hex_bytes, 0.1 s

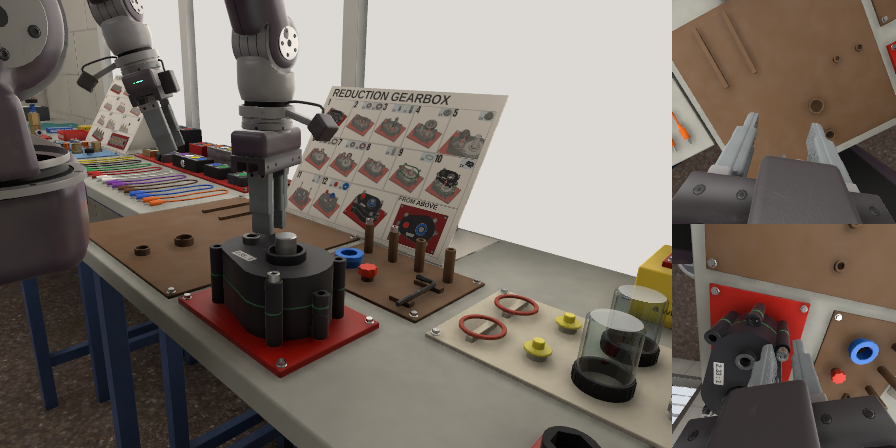R -84 189 603, 0 100 0, 40 0 92, 21. L -285 121 829, 30 95 4, 12 1 -99, 57. Base. Camera 1168, 1 30 95, 100 -3 0

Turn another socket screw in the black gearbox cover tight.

8067FF7FB807809552C7980080080080080080065A800800800
